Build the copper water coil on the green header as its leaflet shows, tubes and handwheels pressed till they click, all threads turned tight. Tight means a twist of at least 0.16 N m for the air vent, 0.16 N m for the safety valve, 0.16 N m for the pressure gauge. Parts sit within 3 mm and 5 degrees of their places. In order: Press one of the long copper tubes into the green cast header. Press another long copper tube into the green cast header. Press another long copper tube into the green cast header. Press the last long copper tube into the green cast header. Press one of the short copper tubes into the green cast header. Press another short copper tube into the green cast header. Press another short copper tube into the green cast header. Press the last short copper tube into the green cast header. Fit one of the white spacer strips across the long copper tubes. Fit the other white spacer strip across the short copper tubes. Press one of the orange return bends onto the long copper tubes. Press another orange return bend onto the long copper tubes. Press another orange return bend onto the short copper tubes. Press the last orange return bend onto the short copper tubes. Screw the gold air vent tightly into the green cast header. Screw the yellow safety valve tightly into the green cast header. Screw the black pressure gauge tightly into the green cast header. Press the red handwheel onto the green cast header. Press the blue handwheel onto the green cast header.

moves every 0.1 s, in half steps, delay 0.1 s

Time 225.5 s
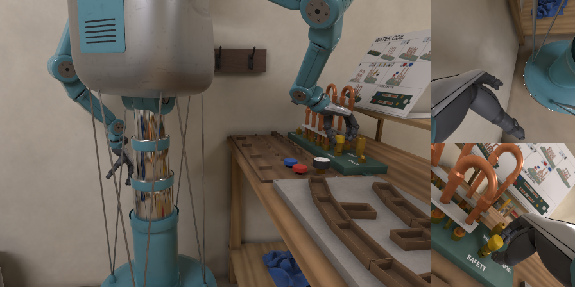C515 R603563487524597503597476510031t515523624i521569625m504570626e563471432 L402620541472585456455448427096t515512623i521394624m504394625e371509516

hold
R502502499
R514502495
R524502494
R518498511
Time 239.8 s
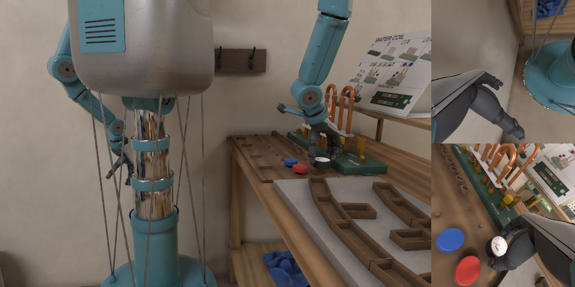C515 R579572460499600500587501550055t515511624i521581625m504582625e565456427 L402620541472585456455448427096t515512623i521394624m504394625e371509516

Rt500503500i500499500m500501500
Rt501509499i499496500m500500499
Rt501515498i499490499m500495499
hold
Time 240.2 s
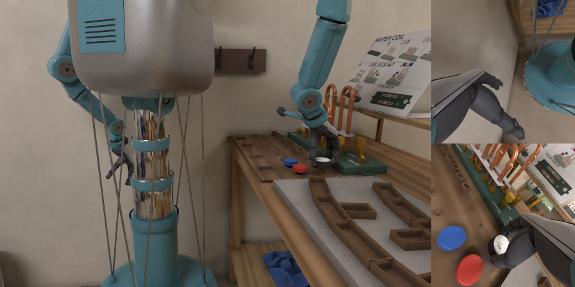C515 R579573460500600499587501550046t515517624i521577625m504578625e564457426 L402620541472585456455448427096t515512623i521394624m504394625e371509516

Rt501514497i500489498m500494499
Ri500489498
hold
Rt501514498
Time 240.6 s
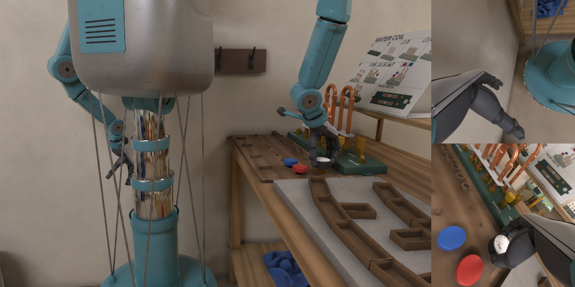C515 R579573460500600499587501550043t515518624i521576625m504576625e564457426 L402620541472585456455448427096t515512623i521394624m504394625e371509516

hold
hold
R504476502
R511454504
R537446512
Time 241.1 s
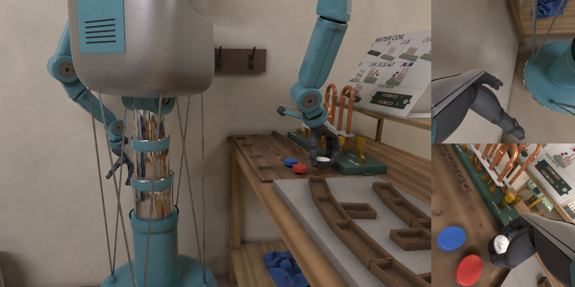C515 R579572460500600500587501550043t515518624i521576625m504576625e565456427 L402620541472585456455448427096t515512623i521394624m504394625e371509516

R567450521
R592464529
R603480532
R604492534
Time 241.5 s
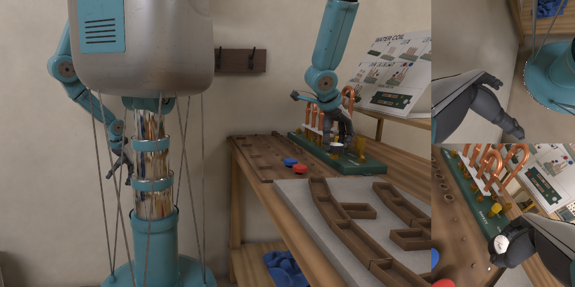C515 R592562464500600499587501550043t515518624i521576625m504576625e569445431 L402620541472585456455448428096t515512623i521394624m504394625e371509516

R598498533502500499500
R579502526
R556502518
R531500510
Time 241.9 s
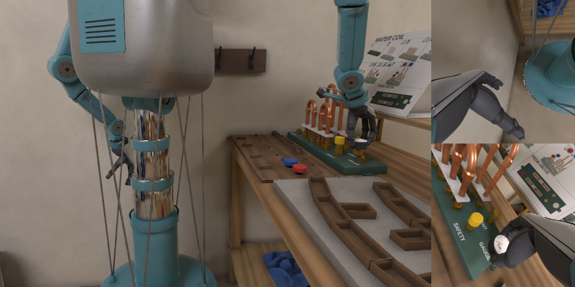C515 R611561471499600500587501550043t515518624i521576625m504576625e568451430 L402620541472585456455448427096t515512623i521394624m504394625e371509516

hold
hold
hold
R498502501499500498500
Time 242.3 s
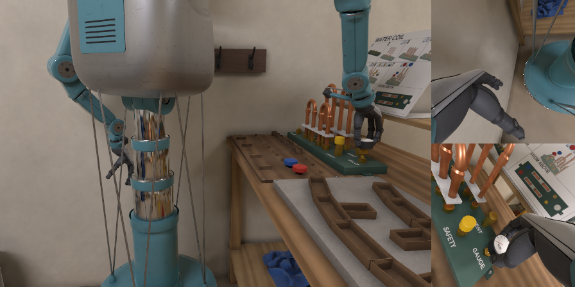C515 R615562472500600500587500550043t515518624i521576625m504576625e568453431 L402620541472585456455448427096t515512623i521394624m504394625e371509516

hold
R497504500499500498500
R497504500
R498506501
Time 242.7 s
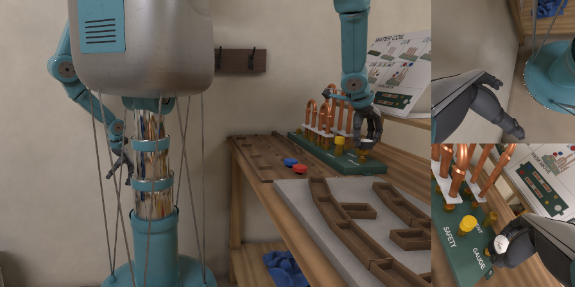C515 R615562472501600499587500550043t515518624i521576625m504576625e568454431 L402620541472585456455448427096t515512623i521394624m504394625e371509516

R500504500
R500506500
R500508500
R500508500t500514498
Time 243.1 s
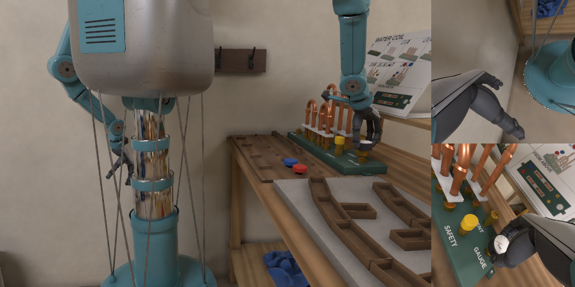C515 R615563472501600499587500550043t515518624i521576625m504576625e567455430 L402620541472585456455448427096t515512623i521394624m504394625e371509516

hold
hold
R500502500500524500500t500511498i500492499m500497499
R501502502500548500500t500504500i500497500m500499500
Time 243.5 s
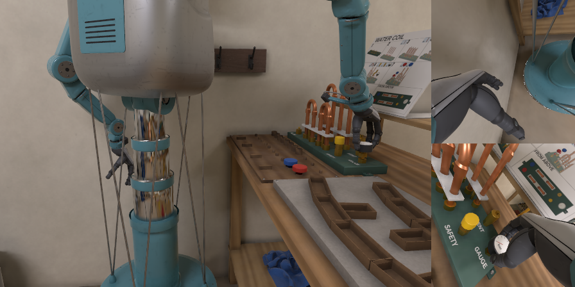C515 R615564472501600499587500550043t515518624i521576625m504576625e567456430 L402620541472585456455448427096t515512623i521394624m504394625e371509516

R500502500498558501500t501500500i500501500m500501500
R500502497498554501500t501500500
R501502492500534500500t501499500i500501500m500501500
R502500485t501498500i500501500m500501500
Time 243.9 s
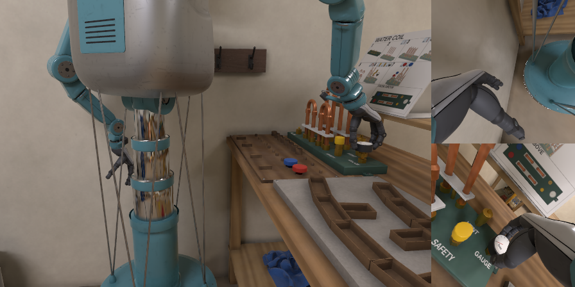C515 R615564472500600499599500516046t514517624i522578625m504577625e567458432 L402620541472585456455448427096t515512623i521394624m504394625e371509516

R503498479502502499500t500497500i499502500m500503500
R506498479i499502500m500502500
R517500483
R526500490t500499500
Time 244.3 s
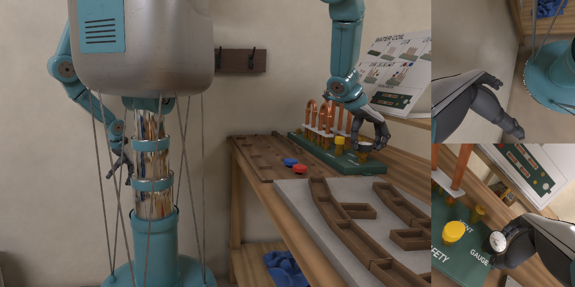C515 R615564468500600500600500510051t515514624i521580625m504580625e567457431 L402620541472585456455448427096t515512623i521394624m504394625e371509516

R516500515
R502498541
R496498559t502502500
R495500561t505505500
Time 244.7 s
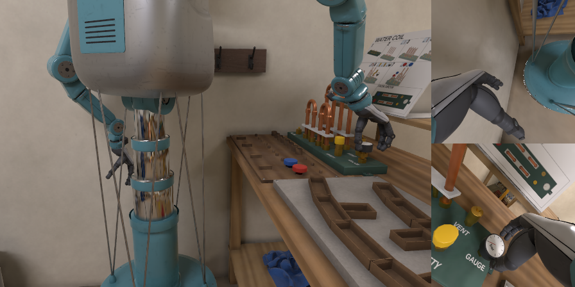C515 R618564470500600499599500510056t511509624i521580625m504580625e567459432 L402620540472585456455448427096t515512623i521394624m504394625e371509516

R476500537t506509500
R456500507t504508500
R465500475t500502500m500501500
R490500455t499499500
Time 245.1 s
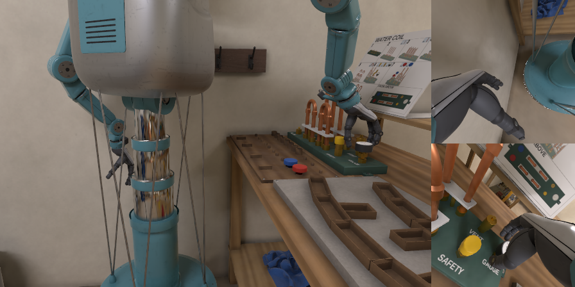C515 R613564478500600499599500510051t516515624i521580625m504580625e567461433 L402620541472585456455448427096t515512623i521394624m504394625e371509516

R500502439m499495500
R502502439m499492499
R522502462i500494500m500493499
R542502493i500493500m500499500
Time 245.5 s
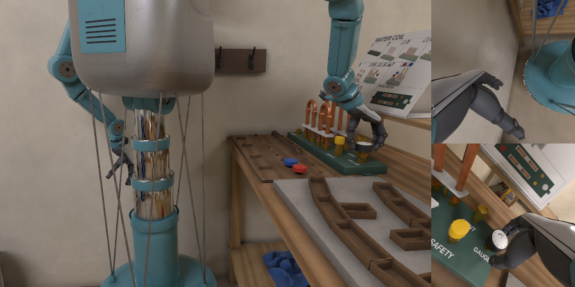C515 R613564468501600500599499510054t516514624i521586625m504581625e567456431 L402620541472585456455448427096t515512623i521394624m504394625e371509516

R535500525i500497500
R510502547i499500500
R498500558i500501500m500501500
R495498561e502518514
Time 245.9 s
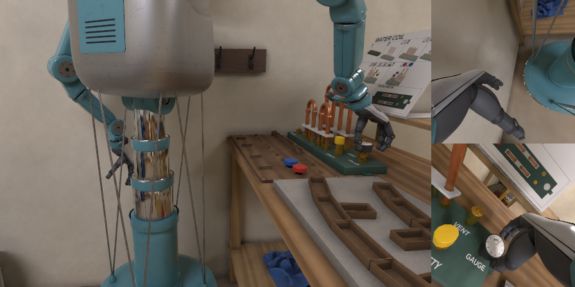C515 R618565470500600499599500510056t511509624i521579625m504580625e567459432 L402620541472585456455448427096t515512623i521394624m504394625e371509516

R478500538t505508501
R456500507t503506500
R463500474t500501500
R490500453
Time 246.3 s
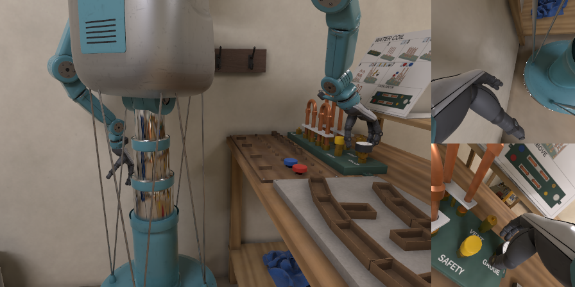C515 R613565478500600499599500510051t516514625i521580625m504580625e567461433 L402620541472585456455448428096t515512623i521394624m504394625e371509516

R502502439
R502502439m500492499
R522502462i499494500m500493499
R543502491i499493500m500498500
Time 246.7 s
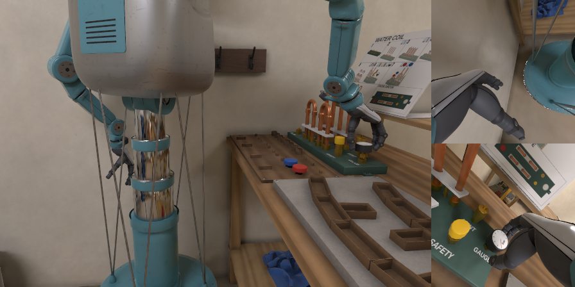C515 R613564468501600500599499510054t515514624i522586626m504581625e568456431 L402620541472585456455448428096t515512623i521394624m504394625e371509516

R535500525m500501500
R508502546i500500499
R496500559i500501500
R495498561t505505500
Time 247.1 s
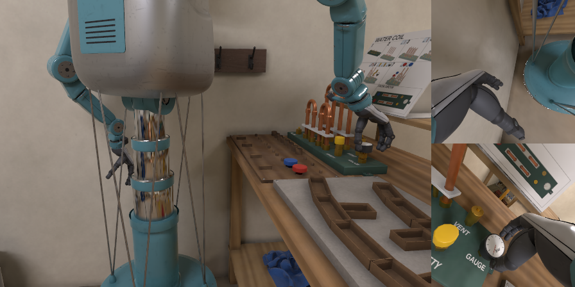C515 R618565470500600499599500510056t511509624i521579625m504580625e567459432 L402620541472585456455448427096t515512623i521394624m504394625e371509516

R478498538t505508500
R456500507t503507500
R463500474t500501500
R490500453
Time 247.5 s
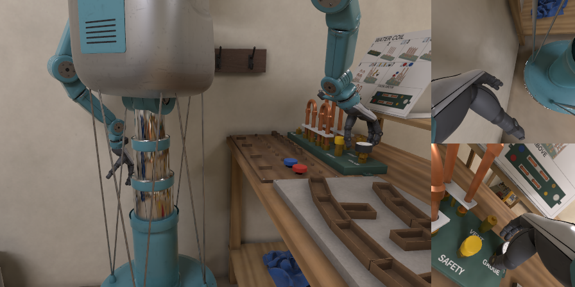C515 R613565478500600499599500510051t516514624i521580626m504580625e567461433 L402620541472585456455448428096t515512623i521394624m504394625e371509516

R502504439
R502504439m499492499
R521502460m499493499
R542502493i499493499m500498500
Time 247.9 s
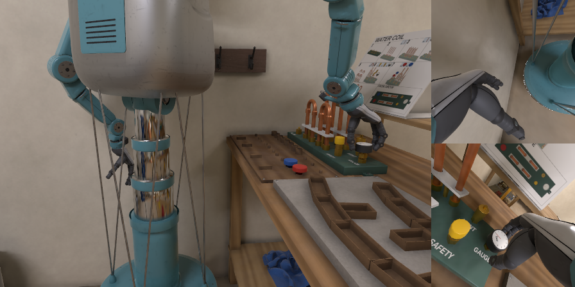C515 R613565468501600500599499510054t515514624i522585626m504581625e567456431 L402620541472585456455448427096t515512623i521394624m504394625e371509516

R535500525m500501500
R510500547i500499500
R498498558i500501500
R495498561t505505501
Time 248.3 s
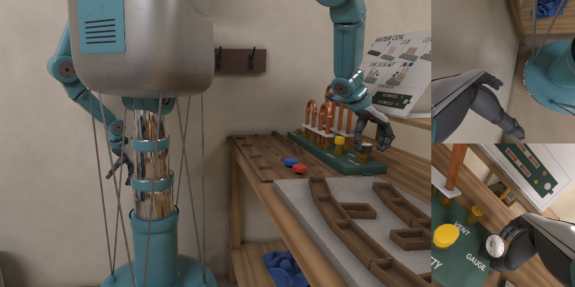C515 R618565470500600499599500510056t511509624i521579625m504580625e567459432 L402620541472585456455448427096t515512623i521394624m504394625e371509516

R476500537t505508500i500501500
R456502507t503506500
R466500474t500501500
R490498453
